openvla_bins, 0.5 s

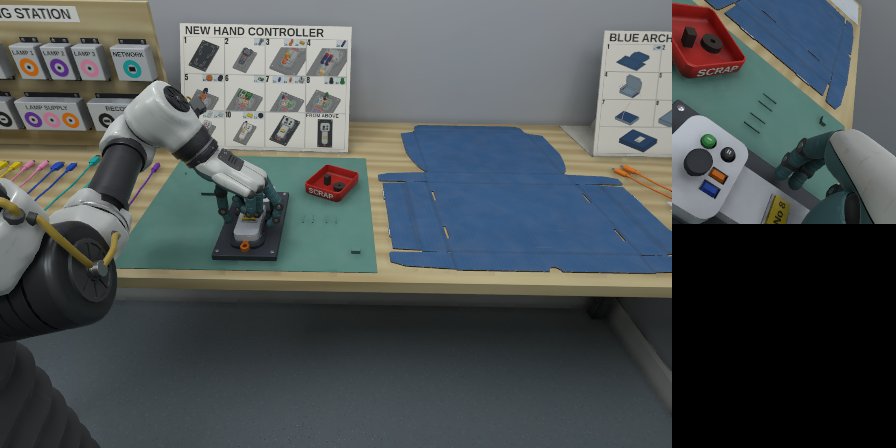R -154 -12 707, -1 80 59, 100 2 0, 60, tips 15 9 124, 24 84 126, 7 85 126, -10 41 63, -22 40 57. Base. Camera 458, 1 -80 -60

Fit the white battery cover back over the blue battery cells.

125 93 102 128 106 112 161 128 128 128 128 128 128 128 128 128 128 127 129 128 127 129 128 128 128
